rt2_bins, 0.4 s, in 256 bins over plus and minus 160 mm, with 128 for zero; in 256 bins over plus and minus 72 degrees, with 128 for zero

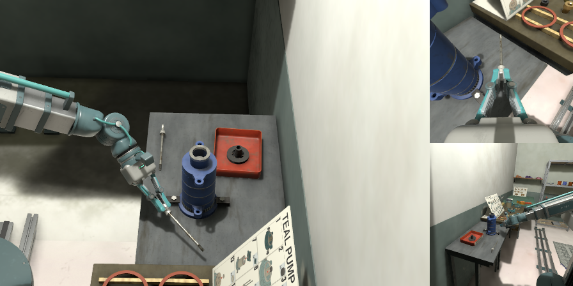R 666 -68 32, 57 -58 -59, -72 -69 -1, 5. Base. Camera 745 -977 1252, 3 68 -73, 100 0 4

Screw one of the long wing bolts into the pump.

0 148 117 191 159 152 129 254 128 128 128
